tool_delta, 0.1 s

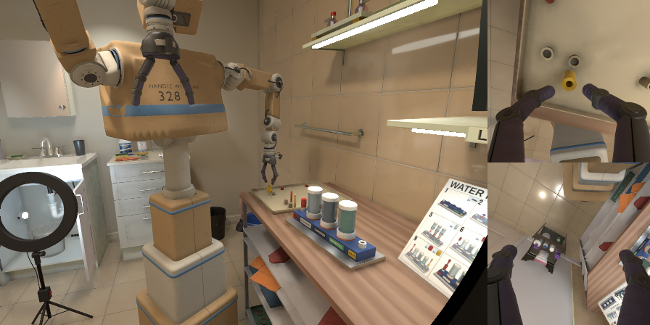R -191 -15 663, 0 100 0, 70 0 71, 126, tips 0 -74 146, 0 74 147. L 127 403 1338, 0 100 0, 59 0 -81, 34, tips 0 26 146, 0 -25 146. Base. Camera 1286, 0 22 98, 100 2 0

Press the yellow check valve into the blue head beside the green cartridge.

R500500500i500500500 L500500514500500500501t500500500i500501500 B500500500
